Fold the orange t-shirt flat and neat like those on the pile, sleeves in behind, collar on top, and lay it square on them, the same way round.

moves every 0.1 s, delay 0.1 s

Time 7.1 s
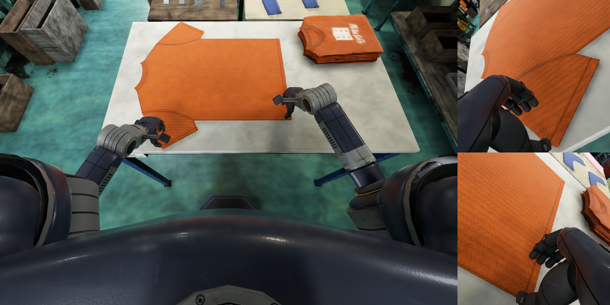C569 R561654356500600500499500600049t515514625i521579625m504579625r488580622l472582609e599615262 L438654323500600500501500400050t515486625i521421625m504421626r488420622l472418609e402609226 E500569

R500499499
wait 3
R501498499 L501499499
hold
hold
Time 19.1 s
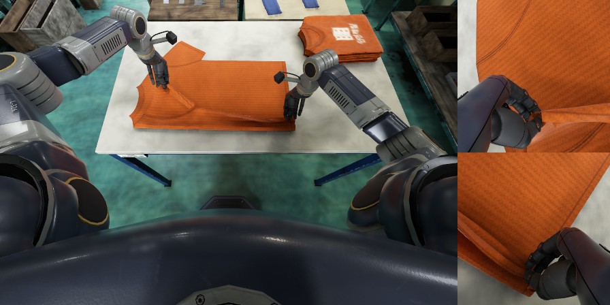C569 R562653346501583444499556583000t517545622i522558626m504557626r488550622l473552609e606595286 L439642373501586449501449414000t516455621i520440626m504445624r488448622l472446609e408567305 E500569

R500504503496500500500 L500518509499500501500
R500504502497500500500 L500515507499500501500
R500503501497500500500 L501513505499500500500
R500503501497500500500 L500512504499500500500
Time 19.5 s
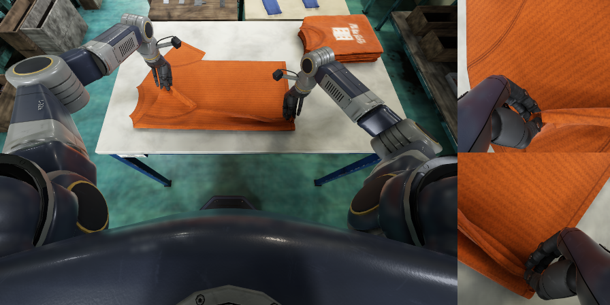C569 R562655347501579439499561579000t517545622i522558626m504557626r488550622l473552609e604594290 L439650377501585447501447415000t516455621i520440626m504445624r488448622l472446609e416572310 E500569

R500502501498500500500 L500510502
R500501500 L500506501
hold
hold
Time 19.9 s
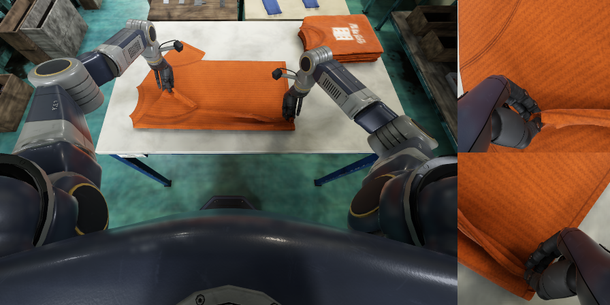C569 R562656348501577436499564577000t517545622i522558626m504557626r488550622l473552609e602594292 L439655379501584446501446416000t516455621i520440626m504445624r488448622l472446609e421575311 E500569

L500499498
R500500498499500500500
hold
hold
